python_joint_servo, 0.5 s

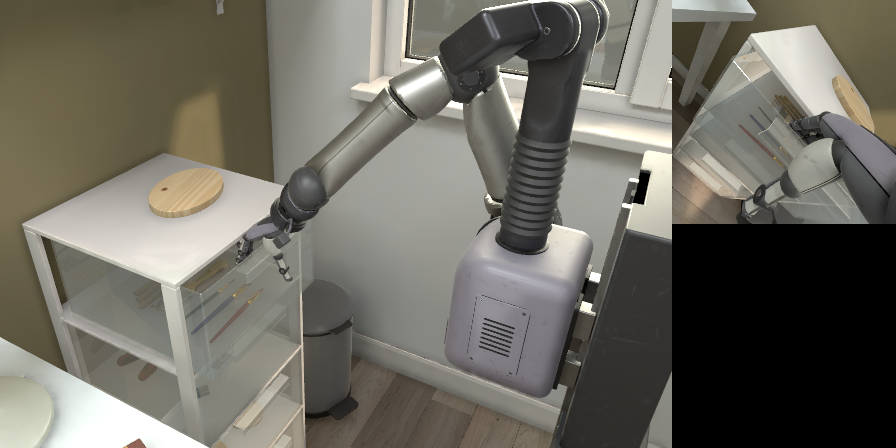R joints 160 -7 27 115 -56 -21 76, 473 11 194, -4 1 -100, 100 -1 -4, 81, tips 13 -10 103, 18 94 102, 3 90 105, -11 90 102. Torso joints 604. Camera -49 700 802, 41 -75 -51, -87 -49 1
arm.servo_j([2.795, -0.115, 0.463, 2.008, -0.979, -0.369, 1.324])
arm.gripper.move(0.081)
arm.move_thumb(0.013, -0.010, 0.103)
arm.move_index(0.018, 0.094, 0.102)
arm.move_middle(0.003, 0.090, 0.105)
arm.move_ring(-0.011, 0.090, 0.102)
torso.move(0.604)

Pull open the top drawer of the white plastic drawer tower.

arm.servo_j([2.799, 0.176, 0.684, 2.120, -0.716, -0.769, 1.099])
arm.move_index(0.018, 0.085, 0.106)
